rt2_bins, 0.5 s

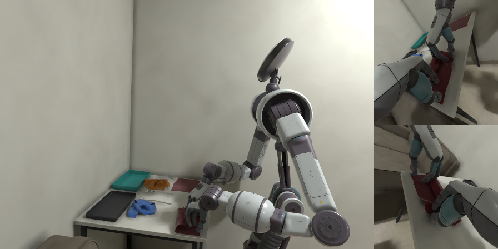R 394 78 20, 2 2 -100, 68 74 3, 8, tips 22 46 152, 30 73 154, 6 75 154. L 379 233 30, 7 -7 -100, -69 72 -10, 28, tips 22 -34 153, 30 -82 155, 6 -82 154. Base. Camera 266 1400 704, 16 -98 -14, -98 -17 6

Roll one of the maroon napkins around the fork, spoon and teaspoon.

0 128 128 128 128 128 128 231 128 128 128 128 128 128 128 128 128 126 130 120 128 128 128 161 128 133 128 128 123 128 128 123 128 128 128 128
